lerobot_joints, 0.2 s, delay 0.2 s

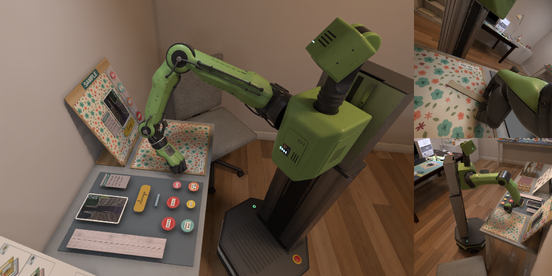R joints -58 139 97 52 35, 392 -298 -3, -1 2 -100, -42 91 2, 3, tips 17 33 106, 18 60 107, 6 43 74, -10 40 66. Torso joints 583. Base. Camera 614 260 761, -40 -60 -69, -86 52 4
{"j1.pos": -57.9, "j2.pos": 139.0, "j3.pos": 96.7, "j4.pos": 51.6, "j5.pos": 34.7, "grip.pos": 3, "thumb_x.pos": 17.5, "thumb_y.pos": 33.3, "thumb_z.pos": 105.7, "index_x.pos": 18.2, "index_y.pos": 59.7, "index_z.pos": 107.1, "middle_x.pos": 6.3, "middle_y.pos": 43.5, "middle_z.pos": 74.2, "ring_x.pos": -10.1, "ring_y.pos": 40.2, "ring_z.pos": 66.0, "t1.pos": 582.7, "forward.pos": 0.0, "left.pos": 0.0, "turn_left.pos": 0.0}

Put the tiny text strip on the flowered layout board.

{"j1.pos": -58.2, "j2.pos": 138.8, "j3.pos": 96.5, "j4.pos": 51.4, "j5.pos": 34.4, "grip.pos": 0, "thumb_x.pos": 17.4, "thumb_y.pos": 35.6, "thumb_z.pos": 105.3, "index_x.pos": 18.1, "index_y.pos": 56.8, "index_z.pos": 105.7, "middle_x.pos": 6.3, "middle_y.pos": 43.5, "middle_z.pos": 68.6, "ring_x.pos": -10.1, "ring_y.pos": 40.3, "ring_z.pos": 61.3, "t1.pos": 582.5, "forward.pos": 0.0, "left.pos": 0.0, "turn_left.pos": 0.0}
